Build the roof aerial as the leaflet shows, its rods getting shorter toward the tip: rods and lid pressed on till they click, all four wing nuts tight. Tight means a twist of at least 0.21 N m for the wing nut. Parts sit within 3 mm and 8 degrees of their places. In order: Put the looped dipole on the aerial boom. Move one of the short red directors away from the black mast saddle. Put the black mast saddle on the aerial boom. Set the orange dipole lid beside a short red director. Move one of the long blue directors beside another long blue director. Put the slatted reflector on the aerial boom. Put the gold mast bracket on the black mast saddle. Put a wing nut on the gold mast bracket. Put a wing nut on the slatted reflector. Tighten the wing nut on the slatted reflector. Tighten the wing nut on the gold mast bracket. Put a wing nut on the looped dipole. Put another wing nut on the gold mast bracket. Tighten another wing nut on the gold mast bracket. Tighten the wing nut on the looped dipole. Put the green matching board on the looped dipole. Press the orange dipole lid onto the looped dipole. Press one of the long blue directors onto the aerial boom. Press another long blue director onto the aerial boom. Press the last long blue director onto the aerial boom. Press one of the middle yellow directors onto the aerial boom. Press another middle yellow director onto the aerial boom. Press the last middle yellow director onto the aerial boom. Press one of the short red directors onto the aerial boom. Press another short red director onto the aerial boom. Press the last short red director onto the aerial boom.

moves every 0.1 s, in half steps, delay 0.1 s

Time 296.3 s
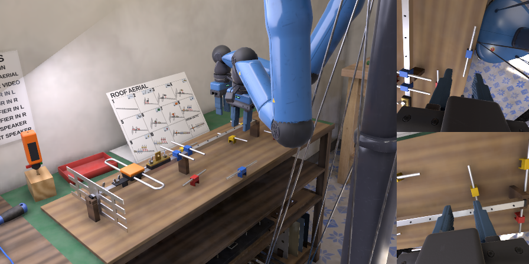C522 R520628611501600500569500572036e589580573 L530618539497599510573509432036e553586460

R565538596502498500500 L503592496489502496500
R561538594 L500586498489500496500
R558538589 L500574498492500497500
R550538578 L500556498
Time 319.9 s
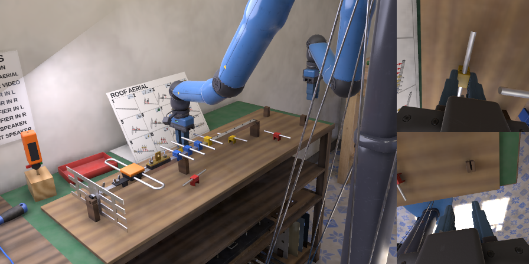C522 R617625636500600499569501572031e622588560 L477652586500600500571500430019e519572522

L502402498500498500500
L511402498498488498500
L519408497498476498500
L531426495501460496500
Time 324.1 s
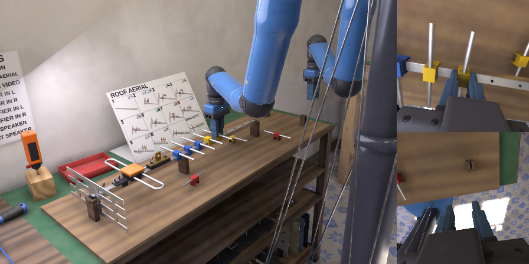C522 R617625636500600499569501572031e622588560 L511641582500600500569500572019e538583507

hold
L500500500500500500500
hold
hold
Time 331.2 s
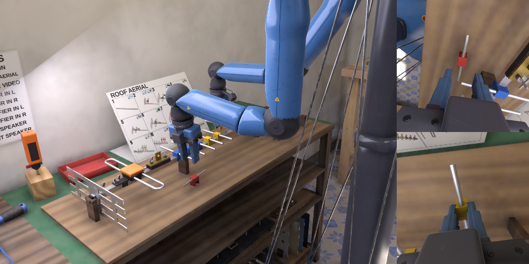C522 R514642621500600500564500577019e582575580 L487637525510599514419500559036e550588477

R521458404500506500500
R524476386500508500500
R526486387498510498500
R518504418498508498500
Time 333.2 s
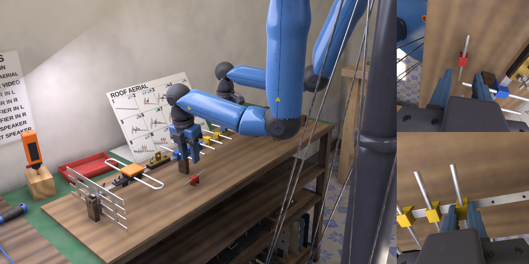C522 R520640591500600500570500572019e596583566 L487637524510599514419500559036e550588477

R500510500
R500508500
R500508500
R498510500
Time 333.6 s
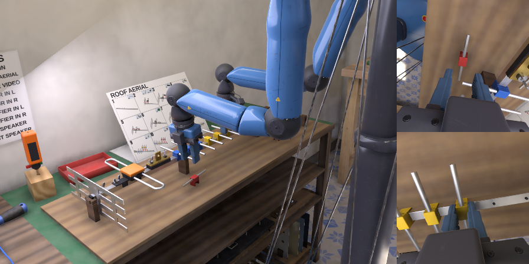C522 R520641591500600500570500572019e596583566 L487637524510599514419500559036e550588477

hold
hold
L499508504
L501518504500502500500
L501530504500504500500
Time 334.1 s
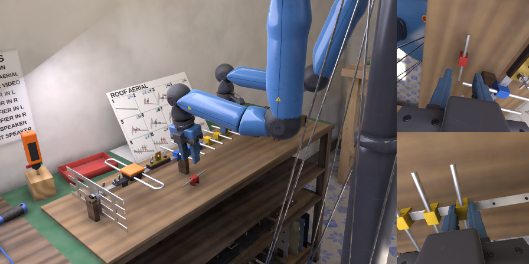C522 R520641591500600500570500572019e596583566 L487638525510599514419500559036e550588477

L503540507
L503548509500502500500
L505552509
L503548509
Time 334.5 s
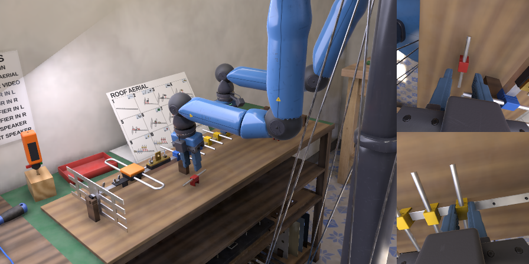C522 R520641591500600500570500572019e596583566 L488646526511599514420500561036e551588477

L503544507
L501532504
L500520502
L500510502
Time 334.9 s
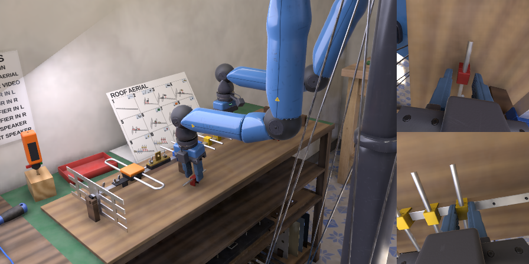C522 R520641591500600500570500572019e596583566 L489656527511599514421500561036e550588477

hold
hold
L498500502
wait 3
L495502503
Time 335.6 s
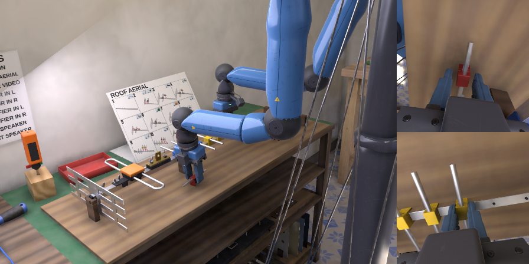C522 R520641591500600500570500572019e596583566 L490657527510599514420500561036e550588477

hold
hold
L500500500
hold
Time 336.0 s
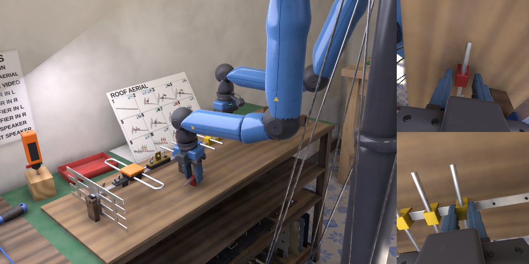C522 R520641591500600500570500572019e596583566 L489657528510599514421500561036e550588477

R498500502
hold
hold
hold
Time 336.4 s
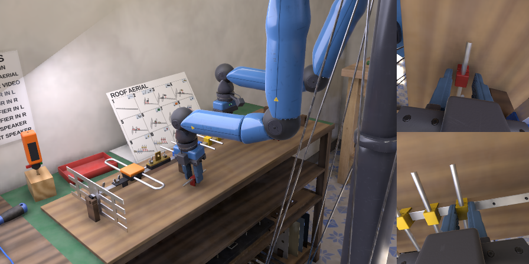C522 R520641591500600500570500572019e596583566 L489657528510599514420500561036e550588477

R500500500500500500500
hold
hold
hold
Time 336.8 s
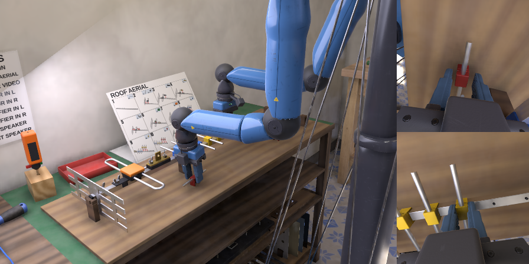C522 R520641591500600500569500572019e596583566 L489657528510599514420500561036e550588477

hold
hold
hold
hold
R500500500500500500517 L500500500500500500464
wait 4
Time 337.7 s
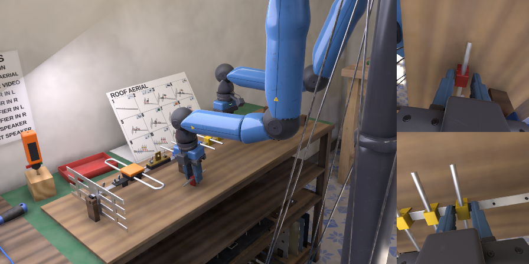C522 R520641591500600500569500572035e596583566 L489657528510599514420500561023e550588477

hold
hold
R500496500 L501500494
R500490500 L500498488
R502470500 L500496478
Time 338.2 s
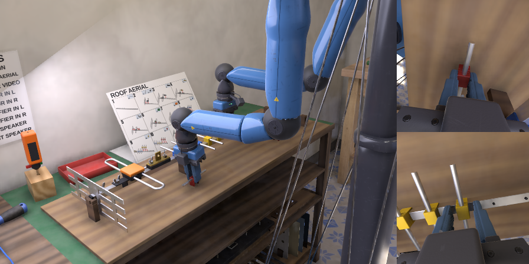C522 R520641592500600500570500572036e596583566 L489657527511598514421500561019e550588477

R508450503 L501492468
R523444508 L503478462
R540446515 L500458464502500502500
R561460525500500500500 L499432473503500507500
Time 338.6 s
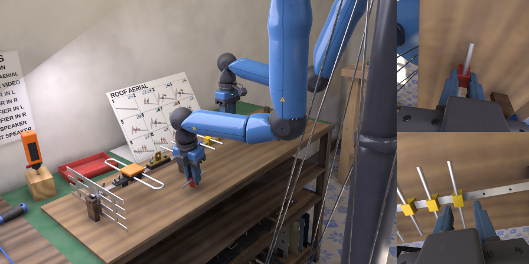C522 R524630593500600500569500572036e597584566 L489653520510598514420499561019e554587476

R582476532 L499412484504500511500
R599492537500498500500 L499394494504500513500
R607504541 L498382500504500513500
R612510544500498498500 L501384508506504511500
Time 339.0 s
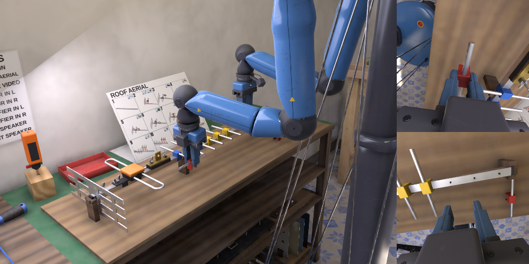C522 R542626600499600500569501573036e609586564 L489632517502598518421490560019e559587473

R610512543 L503394517506508511500
R601518540500498498500 L512418535504518511500
R589526536 L523444557504530511500
R570542528 L535474579503544507500
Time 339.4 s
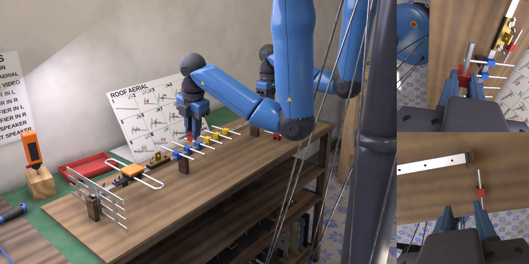C522 R566629609499600499568501574036e622588557 L491612522495597522429481568019e558587473

R549554521502498498500 L546498597502554502500
R528558513 L552514608498558500500
R513556506 L554520611496562499500
R504544503 L556522611496564499500
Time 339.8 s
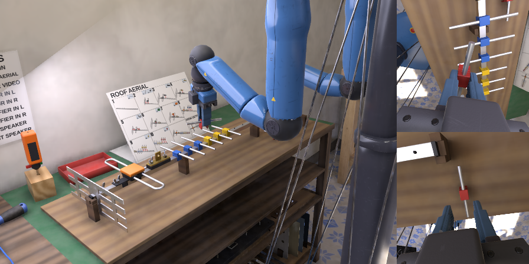C522 R575640613500600500567500574036e626587552 L501612543501598522462481590019e550588476

R500530500 L556522611496562499500
R500514500 L556520611494562501500
L558520611492564501500
R500500500 L558520609488564498500
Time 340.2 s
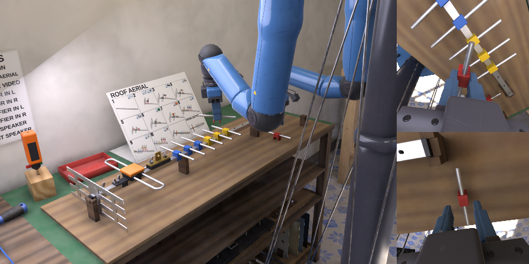C522 R575646613500600500567500574036e626587552 L513616567509599514509486599019e542587490

L555522607486562498500
L551524602488560498500
L547526593488556498500
L538534574488544498500
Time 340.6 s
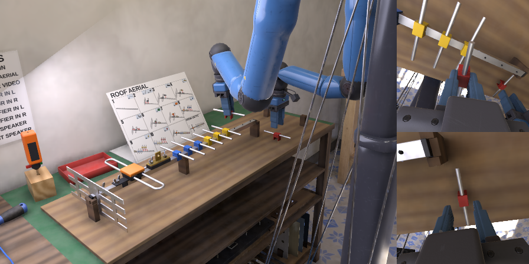C522 R575646613500600500567500574036e626587552 L525622590513599498552495585019e538580513

L529542554488532498500
L517546533494520499500
L507544515500510500500
L503534505
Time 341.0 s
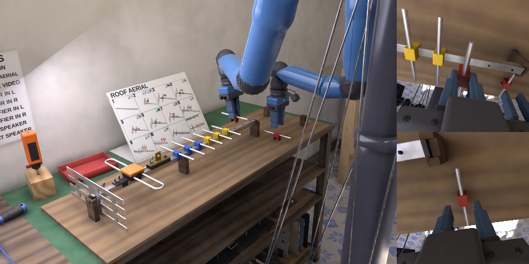C522 R575646613500600500567500574036e626587552 L530631600513598487569500572019e538572529

L500522500
L500512500
hold
hold
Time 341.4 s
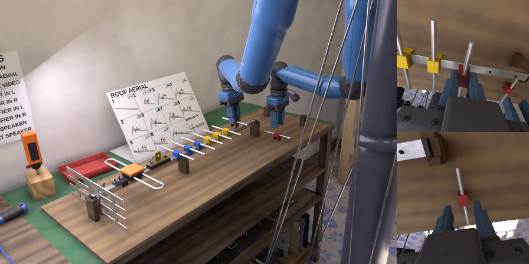C522 R575646613500600500567500574036e626587552 L530636601513599488570500572019e538572529

hold
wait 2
L500500498
L502498498
L502498498
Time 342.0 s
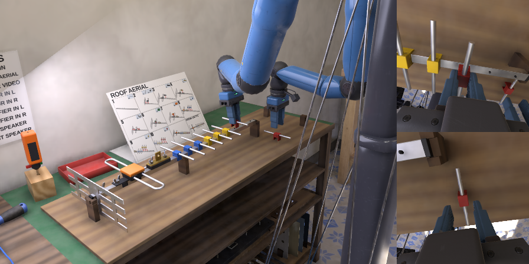C522 R575646613500600500567500574036e626587552 L530636601513599488570500572019e538572529

hold
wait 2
L498502500
L496504499
L498506500
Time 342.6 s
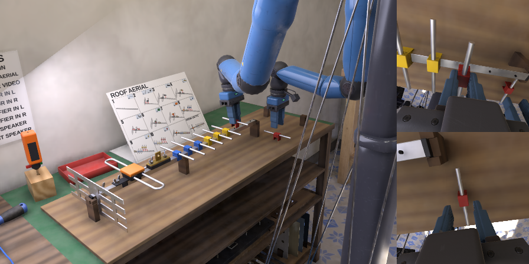C522 R575646613500600500567500574036e626587552 L530636600513598488570500572019e538572529

L500508500
L500510500
L500510500
L500510500
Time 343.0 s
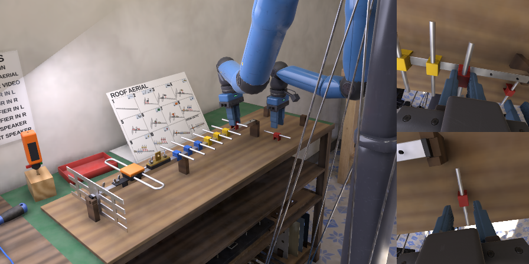C522 R575646613500600500567500574036e626587552 L530638600513598488570500572019e538572529

L500510498
L500510498
L500510498
L502510498
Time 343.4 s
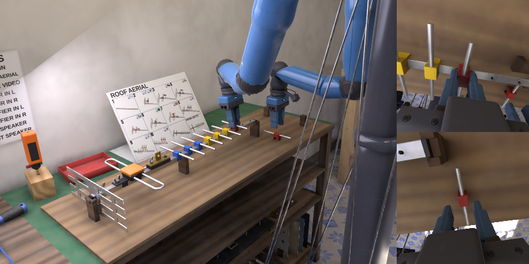C522 R575646613500600500567500574036e626587552 L530640600512599488570500572019e538572529

L502510498
L500508498
L500510498
R500500500
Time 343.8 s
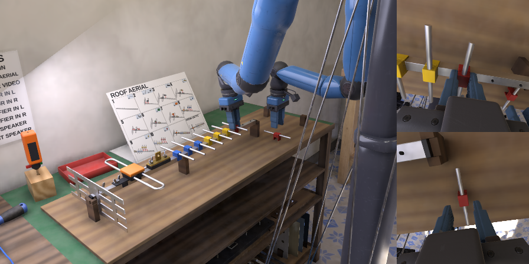C522 R575646613500600500567500574036e626587552 L530641600512599488570500572019e538571530

hold
hold
R500510500500502500500
R502522500
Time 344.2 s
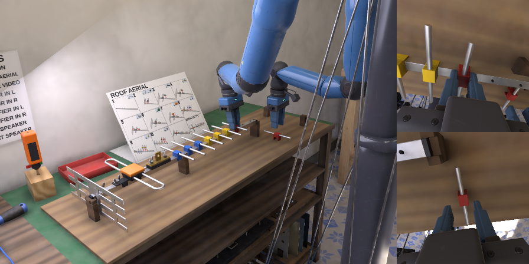C522 R575646613500600500567500574036e626587552 L530641600512599488570500572019e538571530

R502536500500502500500
R502546500
R500540502
R500526502
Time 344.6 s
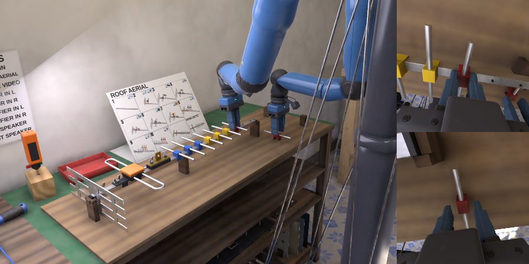C522 R576655613500600500568500573036e626587552 L530641600512599488570500572019e538571530

R498512502
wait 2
R500500500
L500500502
hold
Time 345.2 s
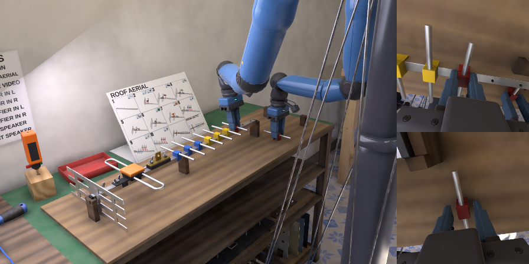C522 R576657613500600500568500573036e626587552 L530641600512599488570500572019e538571530

hold
hold
L500500500500500500500
hold
hold
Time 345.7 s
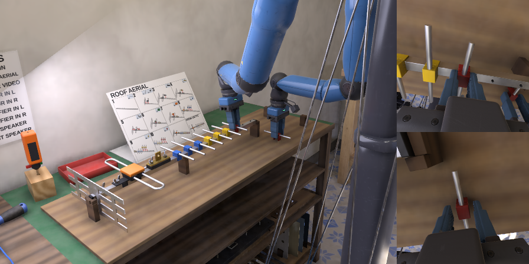C522 R576657613500600500568500573036e626587552 L530641601512598488570500572019e538571530

hold
R500500500500502500464 L500500500500500500517
hold
hold
hold
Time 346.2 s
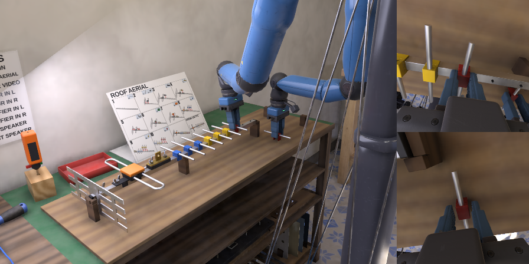C522 R576657613500600500569500572023e626587552 L530641601512598487570501572019e538571530

hold
hold
hold
R500494500 L500496500
R500486500 L500492500
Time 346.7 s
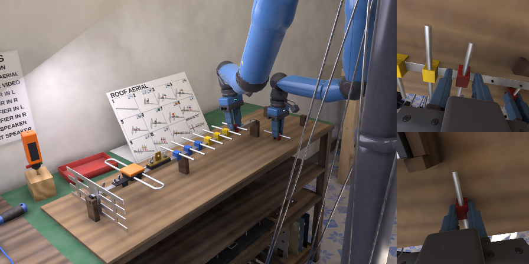C522 R576657613500600500569500572019e626587552 L530641601512598487570501572036e538571530

R500468500 L498474500500500498500
R500444500 L498448500
R498420500 L494424501504498501500
R498402500 L488410498510494504500
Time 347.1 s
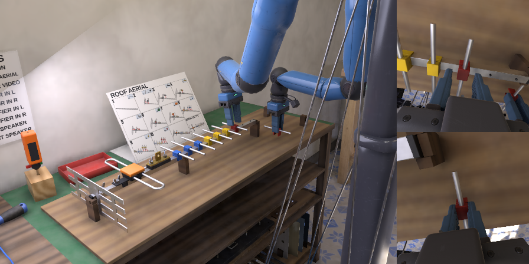C522 R575650613500600500569500572019e626587551 L530635601513598488570500572036e537571530

R486402498 L475412490511486504500
R468418497498500500500 L457424480513476504500
R441446498 L435444466513464504500
R416478496 L415466453513452504500
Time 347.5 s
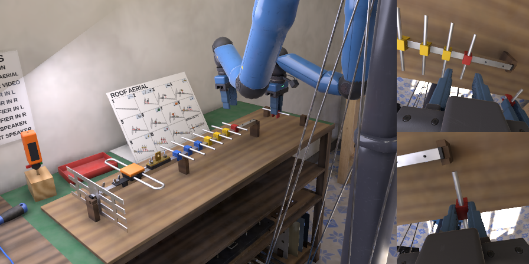C522 R572629613500600500569500572019e624588554 L524616599511599498562495579036e536575524

R400504493 L400482446511444504500
R392522493500502500500 L392490441508440503500
R404532494 L391490437506440503500
R424532495 L391490437503438505500
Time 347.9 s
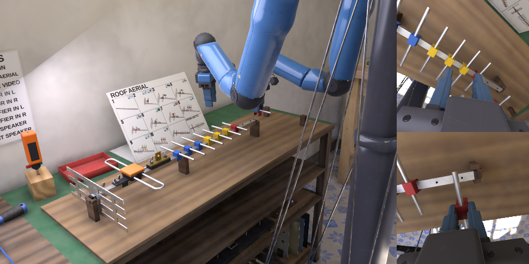C522 R551629612501600500569499572019e613587564 L503611587506599511526488596036e532579513

R450526495 L393490437501438504500
R474518498 L395490435498438502500
R490512500 L393490435496438501500
L393490435496438501500
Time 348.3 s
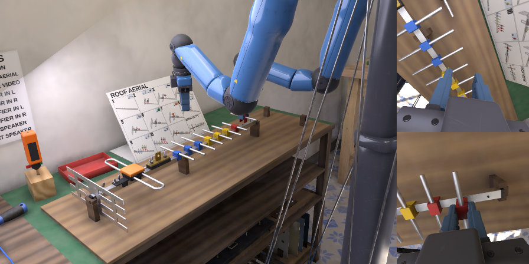C522 R539635611501600500570500572019e605586568 L479609573499599513479487597036e526580507

L399498436494442499500
L409508442490448496500
L427524453489458494500
L449542465489468492500
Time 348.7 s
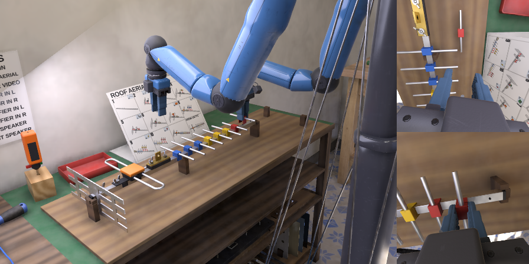C522 R539636611500600500570500572019e605586568 L457608559496600507439492579036e516578506

L472562477493480495500
L488580490494492497500
L498590498
L500594500500500500500
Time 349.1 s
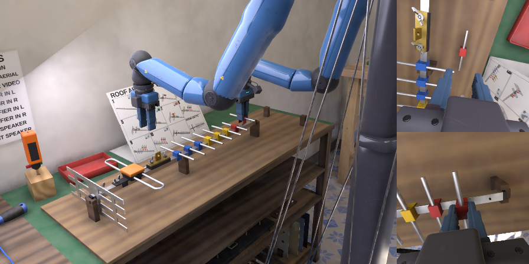C522 R539636611500600500570500572019e605586568 L449622554500600500427500568036e512576506

L502588500
L502572500
L502554500
L502536500
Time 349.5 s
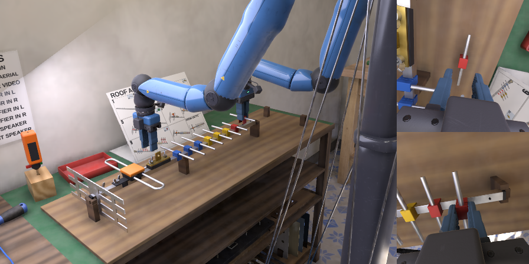C522 R539636611500600500570500572019e605586568 L449641554501600500426501568036e512576506

L502518500
L500506500
hold
hold
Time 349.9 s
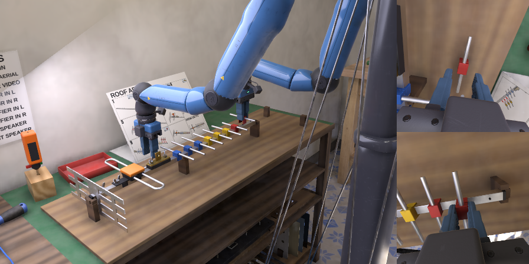C522 R539636611500600500570500572019e605586568 L449646554500600500427500568036e512576506

hold
R502502498
R503504496
R503506496
R500508498
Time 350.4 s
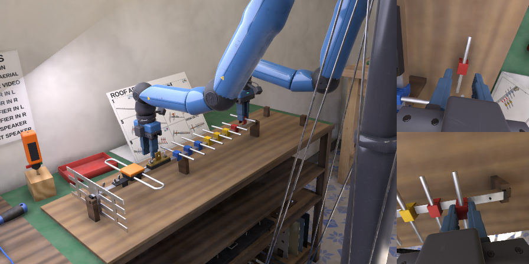C522 R539636610500600500570500572019e606586567 L449646554500600500427500568036e512576506

R500510498
R500510500
R500510500
R500510500
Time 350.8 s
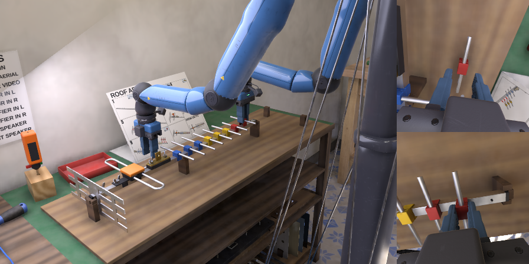C522 R539639610500600500570500572019e606586567 L449646554500600500427500568036e512576506

R500510500
R502508500
R502508500
R500510500
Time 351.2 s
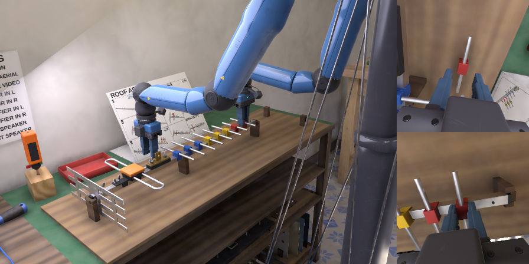C522 R539641610500600500569500572019e606586567 L449646554500600500427500568036e512576506

R500510500
R502510500
hold
hold
L500510502500502500500
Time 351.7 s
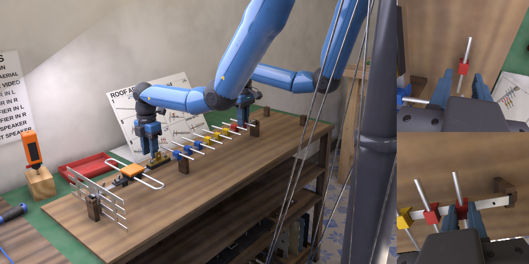C522 R539641610500600500570500572019e606586567 L450646554500600500427500568036e512576506

L502522502500506500500
L501536504500506500500
L501544504500506500500
L500538502
